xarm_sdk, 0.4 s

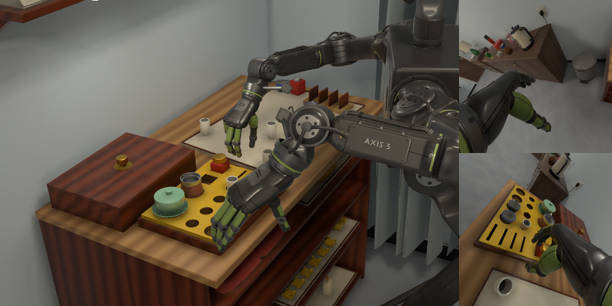R 466 -161 902, 0 4 -100, 54 84 3, 47, tips 14 16 124, 24 78 126, 6 78 125, -10 40 66, -21 39 60. L 341 489 1097, 0 0 -100, -92 -38 0, 96, tips 15 12 123, 21 -106 124, 4 -106 125, -13 -107 122, -28 -104 102. Base. Camera 185 1368 1750, 18 -86 -49, -98 -18 -6
right.set_servo_cartesian([466.0, -161.2, 901.6, 178.1, -1.4, 147.5])
right.set_gripper_position(419)
right.move_thumb(14.4, 15.6, 124.5)
right.move_index(23.8, 77.9, 125.8)
right.move_middle(6.2, 78.0, 125.5)
right.move_ring(-9.9, 40.3, 65.8)
right.move_little(-21.0, 39.2, 59.7)
left.set_servo_cartesian([340.9, 488.7, 1097.3, -180.0, -0.1, -67.4])
left.set_gripper_position(850)
left.move_thumb(15.0, 12.0, 123.1)
left.move_index(21.1, -105.7, 124.2)
left.move_middle(4.0, -106.2, 125.3)
left.move_ring(-12.5, -106.9, 121.5)
left.move_little(-28.1, -104.4, 102.2)
base.move(0.0, 0.0, 0.0)

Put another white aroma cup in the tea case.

right.set_servo_cartesian([446.3, -263.4, 900.6, 178.5, -1.2, 147.5])
right.set_gripper_position(418)
right.move_thumb(14.5, 15.5, 124.5)
right.move_index(23.8, 78.1, 125.8)
right.move_middle(6.1, 78.0, 125.4)
right.move_ring(-10.0, 40.2, 65.8)
right.move_little(-21.1, 39.3, 59.2)
left.set_servo_cartesian([341.1, 489.1, 1097.1, -180.0, 0.0, -67.5])
